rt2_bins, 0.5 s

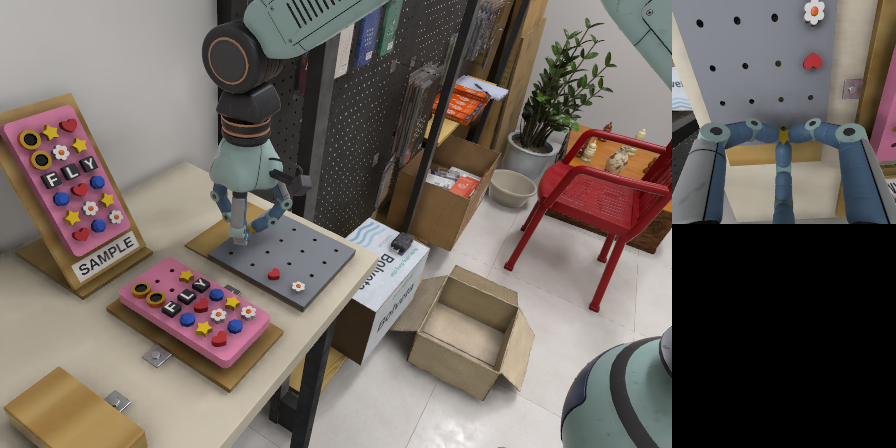R 503 239 30, -6 0 -100, 29 96 -2, 11, tips 0 -15 132, 12 7 133, -10 5 131. Base. Camera 71 549 464, 52 -60 -60, -67 -73 15

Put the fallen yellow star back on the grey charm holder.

0 129 128 118 126 133 128 255 128 128 128 129 127 127 128 128 128 128 128 128
